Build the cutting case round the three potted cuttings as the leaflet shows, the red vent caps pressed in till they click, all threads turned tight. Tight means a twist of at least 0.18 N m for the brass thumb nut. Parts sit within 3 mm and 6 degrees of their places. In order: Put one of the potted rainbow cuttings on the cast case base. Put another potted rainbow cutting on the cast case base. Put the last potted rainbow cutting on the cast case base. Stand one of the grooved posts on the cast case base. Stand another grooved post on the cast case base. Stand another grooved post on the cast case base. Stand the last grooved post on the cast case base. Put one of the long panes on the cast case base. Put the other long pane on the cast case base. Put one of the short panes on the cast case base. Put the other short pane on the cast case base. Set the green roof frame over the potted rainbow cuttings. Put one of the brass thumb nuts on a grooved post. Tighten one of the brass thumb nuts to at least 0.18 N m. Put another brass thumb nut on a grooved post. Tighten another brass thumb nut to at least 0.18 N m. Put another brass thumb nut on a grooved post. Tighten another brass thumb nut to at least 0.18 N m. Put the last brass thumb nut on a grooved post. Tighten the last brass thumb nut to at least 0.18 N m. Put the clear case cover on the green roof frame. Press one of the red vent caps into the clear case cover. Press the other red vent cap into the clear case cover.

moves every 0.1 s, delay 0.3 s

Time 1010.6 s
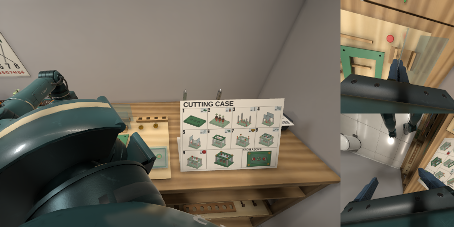C539 R578544250500600500440500580110e603501180 L376611378501600502495498600002e397558305 E553538

L501475498
L503473497
L513472489
L525473480500500500500
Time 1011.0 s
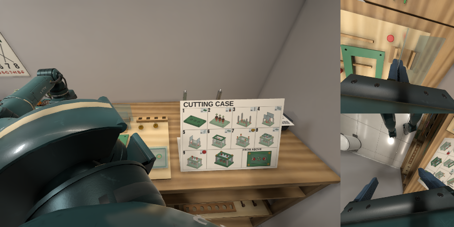C539 R578544250500600500440500580110e603501180 L376607378501600502495498600002e396555305 E553538

L536479472e489491466
L544485469e490485464
L551489474e494488476
L556490484e497491488
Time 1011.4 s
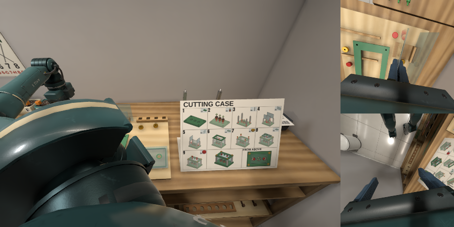C539 R577544250500600500440500580110e603501180 L383596372500600501495499600002e393552296 E553538

L558490494e499485501
L559490499
L559489504
L559489507e507498530
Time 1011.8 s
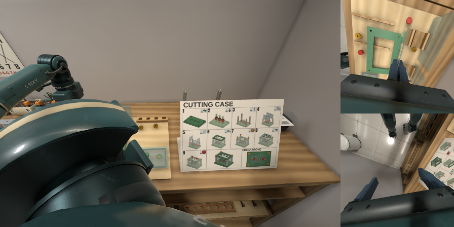C539 R578544250500600500440500580110e602501180 L404591363500600501495499600002e391546290 E553538

L559489509e511504537
L558489511e512504538
L557489512e516499541
L557490512e520497543
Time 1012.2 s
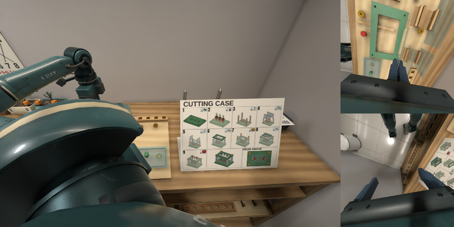C539 R577543250500600500440500580110e602501180 L428586364500600501495499600002e394544301 E553538

L557489513e525497545
L556489514
L556489515500500499500
L556490515
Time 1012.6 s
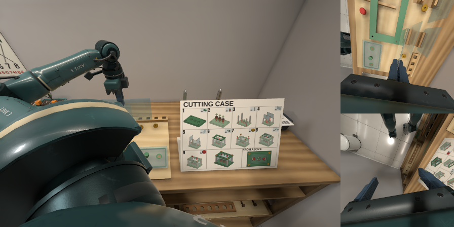C539 R577544250500600500440500580110e603501180 L454581370500600501495499600002e402544319 E553538

L556490515
L556490515
L556489516
L555490516
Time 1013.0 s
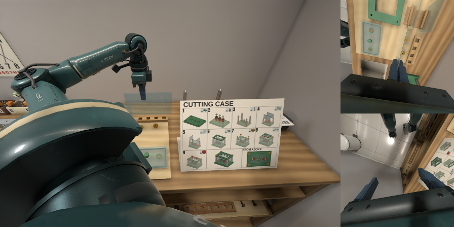C539 R577544250500600500440500580110e603501180 L474577376500600500495500600002e417542336 E553538

L555490516
L556491515e553494521
L556491516e555490517
L556491516e557491513
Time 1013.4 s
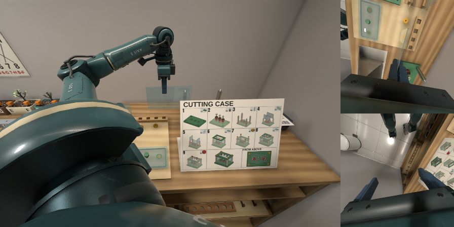C539 R577544250500600500440500580110e603501180 L497573382500600500495500600002e438541349 E553538

L555492516e557493508
L555494516e561491504
L554497516
L551500515
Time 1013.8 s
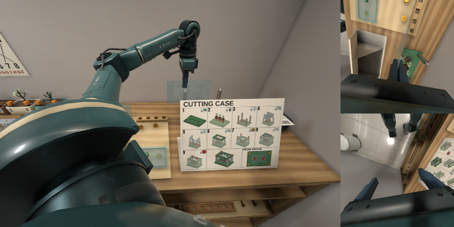C539 R577544250500600500440500580110e602501180 L520568389500600500495500600002e461537355 E553538

L536506511
L519512507
L505510504
hold
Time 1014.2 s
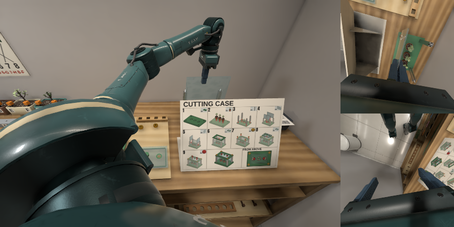C539 R577544250500600500440500580110e602501180 L542568395500600500495500600002e485534353 E553538

L500500500500500500500
L500500500
hold
hold
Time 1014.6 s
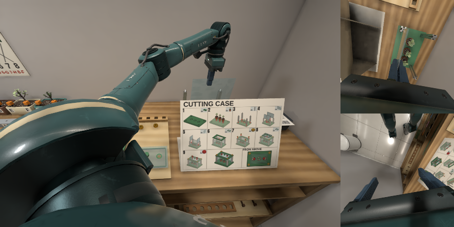C539 R577544250500600500440500580110e603501180 L545571396501600501495499600002e487535353 E553538

L499504501
L499508502
L499510503499500500500
L499509503
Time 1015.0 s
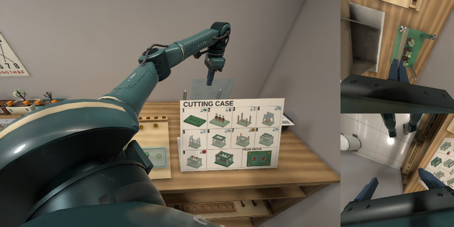C539 R577544250500600500440500580110e602501180 L545571396500600500495500600002e487535353 E553538

L500507501
L500505500
L500505500
L500505500
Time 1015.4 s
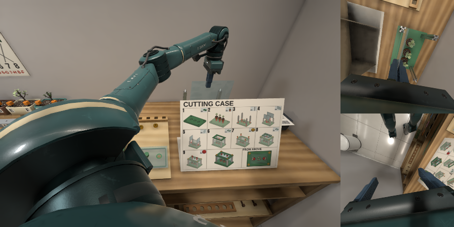C539 R577544250500600500440500580110e602501180 L545575397500600499495501600002e487537353 E553538

hold
L500501500
hold
hold
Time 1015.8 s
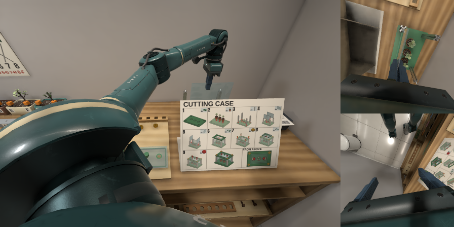C539 R577544250500600500440500580110e602501180 L545577397500600500495501600002e486538353 E553538

L500508500
L500518500
L499525500
L499527500
L500528500
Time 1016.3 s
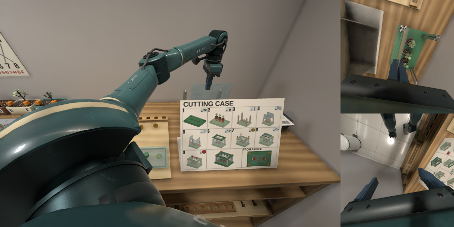C539 R577544250500600500440500580110e602501180 L545579397500600500495500600002e486540353 E553538

L500529500
L500529500
L500528500
L500526500
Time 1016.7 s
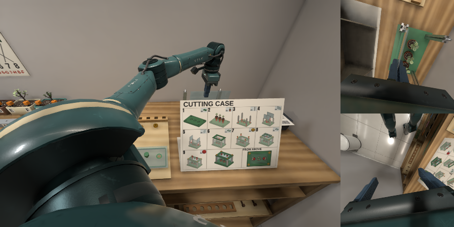C539 R577544250500600500440500580110e602501180 L545591397500600499495501600002e484545354 E553538

L500523500
L500518500
L500512500
L500506500
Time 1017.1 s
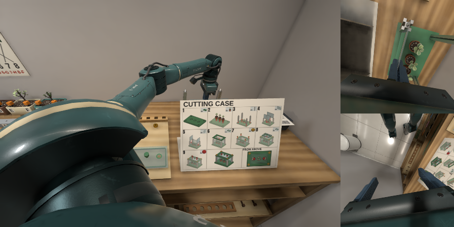C539 R577544250500600500440500580110e602501180 L545602397500600499495501600002e484550353 E553538

hold
hold
hold
L499501500500500500520
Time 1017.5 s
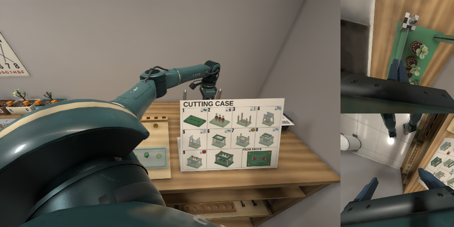C539 R577544250500600500440500580110e602501180 L545607397500600500495500600002e484551353 E553538

hold
hold
hold
hold
hold
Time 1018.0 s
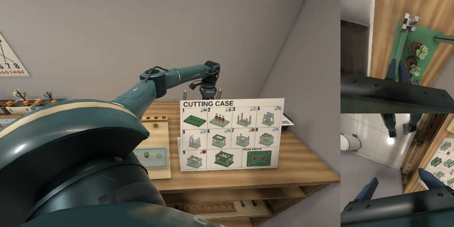C539 R577544250500600500440500580110e602501180 L545607397500600500495500600018e484551353 E553538

hold
hold
L501490500
L499478500500501500500
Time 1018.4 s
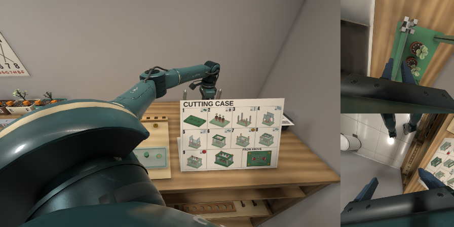C539 R577544250500600500440500580110e602501180 L545607397500600500495500600022e484551353 E553538

L492466499500505500500
L481461500500511500500
L466466500499519500500
L454476500499526500504
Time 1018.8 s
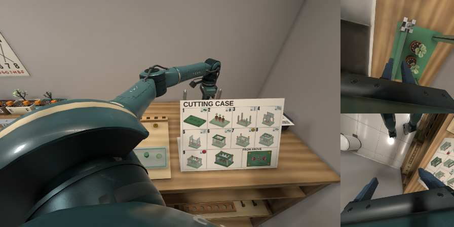C539 R577544250500600500440500580110e602501180 L544601397500600500496500600022e482548354 E553538

L447485500499530501500
L445490499499531501500
L444493499499531500500
L443496499500532500500
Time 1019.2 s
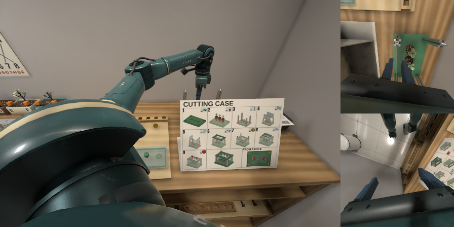C539 R577544250500600500440500580110e602501180 L529589397500600500526500597022e465544355 E553538

L443498500500532500500
L444499500499532501500
L444500500499532501500
L444501499499532500500
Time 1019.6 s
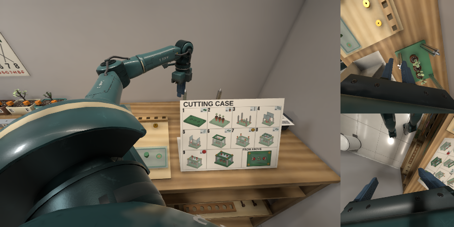C539 R578544250500600500440500580110e603501180 L506586397500600500566500576026e444544352 E553538

L444501499500532500500
L444502500500532500500
L444502500500533500500
L444503500499533500500
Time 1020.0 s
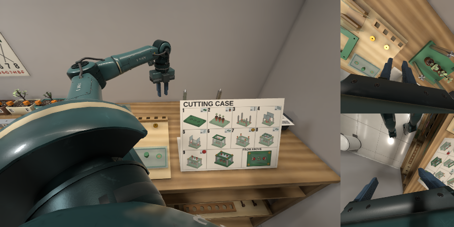C539 R577544250500600500440500580110e602501180 L483586396499600500592501539026e428543344 E553538

L444503499500532501500
L444504500500532500500e475499478
L444504499500532500500
L444504500500532500500
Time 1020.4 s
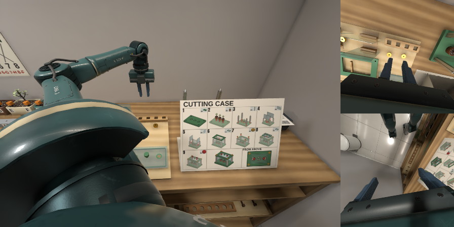C539 R578544250500600500440500580110e603501180 L459588396499600500600501493026e415541335 E553538

L443505499500532501500
L444505499499533500500
L444505499499533500500e490500487
L444505500500532500500e492503490
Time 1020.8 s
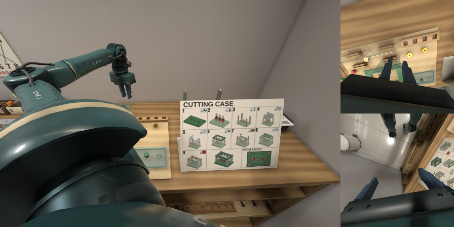C539 R578544250500600500440500580110e603501180 L436590396500600501587501450026e407540326 E553538

L444507500500532500500
L445508499500532500500
L445509499500532500500
L448510499500530500500
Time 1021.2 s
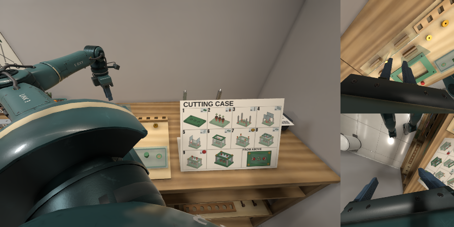C539 R578544250500600500440500580110e603501180 L413592396501600501556500417026e403541321 E553538

L460512500500524501500
L474512500500516501500
L488508500
L497503500500503500500
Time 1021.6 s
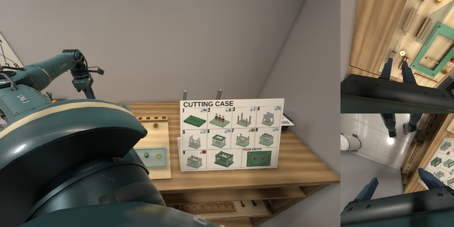C539 R577544250500600500440500580110e603501180 L391596395502600500516500401026e404541322 E553538

hold
hold
hold
hold
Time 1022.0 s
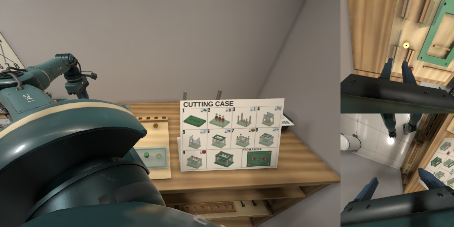C539 R578544250500600500440500580110e603501180 L387599395501600500505500400026e404541322 E553538

L498507502
L497515503
Re500500501 L498521502e502509503
L499522501
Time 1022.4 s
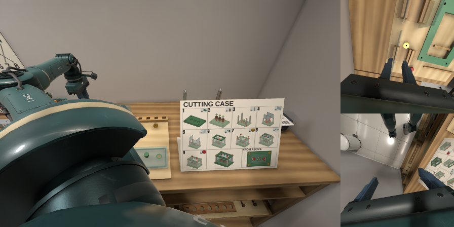C539 R577544250500600500440500580110e603501180 L386600396501600501505500400026e405542323 E553538

L500519500
L500514500
L500507500
hold
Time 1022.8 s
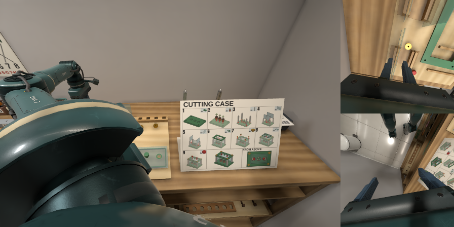C539 R577544250500600500440500580110e603502180 L386609396501600500505500400026e406545324 E553538

L500500500
L500500499500499500474
hold
hold
hold
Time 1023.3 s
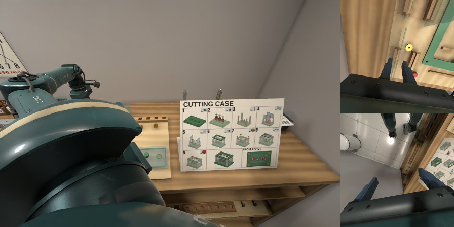C539 R577544250500600500440500580110e603501180 L386611396501600500506500400026e406545325 E553538

hold
hold
hold
L500500500500500500500
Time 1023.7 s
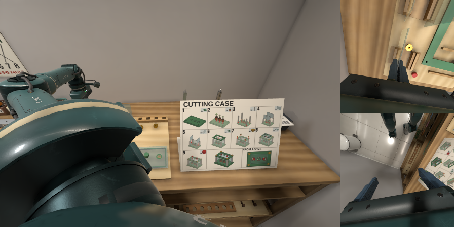C539 R577544250500600500440500580110e603501180 L386611396501600501506501400003e406545324 E553538

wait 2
L500492500
L500483499
L500475499
L500470499
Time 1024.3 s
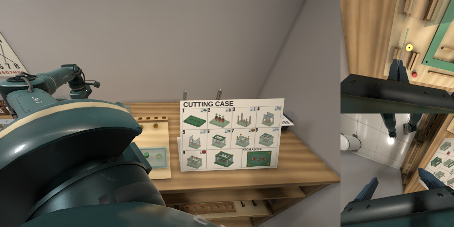C539 R578544250500600500440500580110e603501180 L386609396501600501506501400002e406545324 E553538

L500462500
L500456500
L500452500e503491503
L500450500
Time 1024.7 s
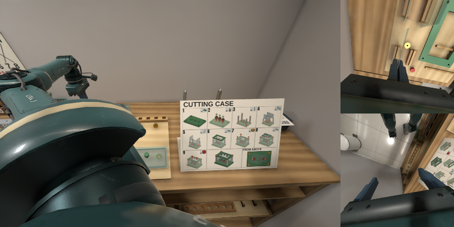C539 R577544250500600500440500580110e603501180 L386597396501600501506501400002e405541323 E553538

L501450500
L501452500
L500461500
L500473500
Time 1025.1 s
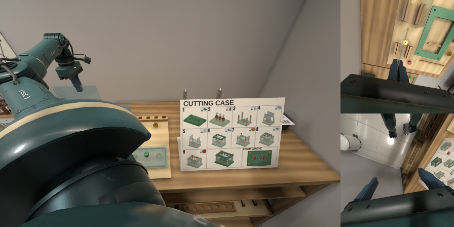C539 R577543250500600500440500580110e602501180 L386575396501600501506501400002e407535325 E553538

L500486501
hold
hold
hold
